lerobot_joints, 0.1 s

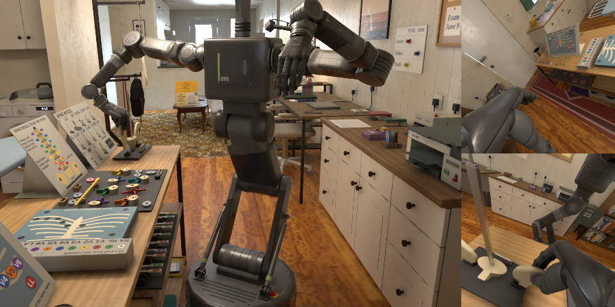R joints 26 104 -74 83 125 -88 -140, 55 -588 931, -30 -11 -95, -38 92 1, 4, tips 15 34 125, 23 53 126, 5 54 125, -10 43 56, -22 42 51. L joints 74 69 -44 115 72 -93 38, 424 354 1183, 0 1 -100, -100 0 0, 96, tips 15 12 123, 21 -106 124, 4 -106 125, -13 -107 122, -28 -104 102. Torso joints 366. Base. Camera 1427 679 1297, -86 -43 -27, -44 90 -2
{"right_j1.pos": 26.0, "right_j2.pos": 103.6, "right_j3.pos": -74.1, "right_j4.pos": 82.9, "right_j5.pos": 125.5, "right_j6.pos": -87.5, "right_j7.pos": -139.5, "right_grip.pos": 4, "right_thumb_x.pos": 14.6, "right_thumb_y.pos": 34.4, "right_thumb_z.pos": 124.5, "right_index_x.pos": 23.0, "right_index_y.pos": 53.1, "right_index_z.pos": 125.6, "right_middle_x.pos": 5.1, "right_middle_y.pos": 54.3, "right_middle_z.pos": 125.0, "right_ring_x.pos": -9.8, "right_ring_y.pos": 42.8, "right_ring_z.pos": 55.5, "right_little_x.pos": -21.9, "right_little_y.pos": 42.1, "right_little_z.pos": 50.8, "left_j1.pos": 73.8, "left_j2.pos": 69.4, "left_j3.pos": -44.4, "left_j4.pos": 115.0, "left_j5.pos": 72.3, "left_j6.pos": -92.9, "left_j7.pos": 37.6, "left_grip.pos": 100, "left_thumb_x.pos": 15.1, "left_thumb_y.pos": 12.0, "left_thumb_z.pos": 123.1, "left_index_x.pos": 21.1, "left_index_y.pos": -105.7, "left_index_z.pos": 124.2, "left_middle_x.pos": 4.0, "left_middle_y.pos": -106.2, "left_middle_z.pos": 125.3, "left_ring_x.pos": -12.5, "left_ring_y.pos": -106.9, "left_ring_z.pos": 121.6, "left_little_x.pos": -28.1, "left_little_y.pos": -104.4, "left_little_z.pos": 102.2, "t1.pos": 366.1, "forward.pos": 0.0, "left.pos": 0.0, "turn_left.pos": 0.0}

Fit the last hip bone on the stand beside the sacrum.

{"right_j1.pos": 25.9, "right_j2.pos": 103.3, "right_j3.pos": -74.0, "right_j4.pos": 82.5, "right_j5.pos": 125.4, "right_j6.pos": -88.0, "right_j7.pos": -139.4, "right_grip.pos": 0, "right_thumb_x.pos": 19.1, "right_thumb_y.pos": 59.5, "right_thumb_z.pos": 114.5, "right_index_x.pos": 19.5, "right_index_y.pos": 36.8, "right_index_z.pos": 117.9, "right_middle_x.pos": 5.0, "right_middle_y.pos": 45.2, "right_middle_z.pos": 120.3, "right_ring_x.pos": -10.0, "right_ring_y.pos": 42.6, "right_ring_z.pos": 55.7, "right_little_x.pos": -21.5, "right_little_y.pos": 42.1, "right_little_z.pos": 50.8, "left_j1.pos": 73.8, "left_j2.pos": 69.4, "left_j3.pos": -44.4, "left_j4.pos": 115.0, "left_j5.pos": 72.3, "left_j6.pos": -92.9, "left_j7.pos": 37.6, "left_grip.pos": 100, "left_thumb_x.pos": 15.1, "left_thumb_y.pos": 12.0, "left_thumb_z.pos": 123.1, "left_index_x.pos": 21.1, "left_index_y.pos": -105.7, "left_index_z.pos": 124.2, "left_middle_x.pos": 4.0, "left_middle_y.pos": -106.2, "left_middle_z.pos": 125.3, "left_ring_x.pos": -12.5, "left_ring_y.pos": -106.9, "left_ring_z.pos": 121.6, "left_little_x.pos": -28.1, "left_little_y.pos": -104.4, "left_little_z.pos": 102.2, "t1.pos": 366.1, "forward.pos": 0.0, "left.pos": -0.1, "turn_left.pos": 0.0}
